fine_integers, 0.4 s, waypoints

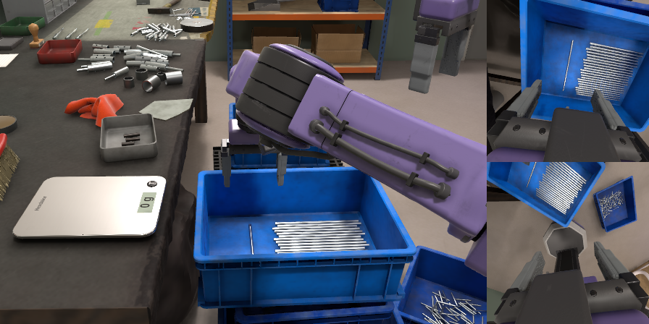R 349 -85 963, 0 0 -100, 0 -100 0, 94. L 611 42 717, 6 -6 -100, -69 -73 0, 94. Camera 74 626 1216, 60 -62 -50, -72 -69 0
34855,-8504,96275,-31413,-15,5,9400,61068,4166,71723,28878,-11459,1265,9378

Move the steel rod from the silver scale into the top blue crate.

done
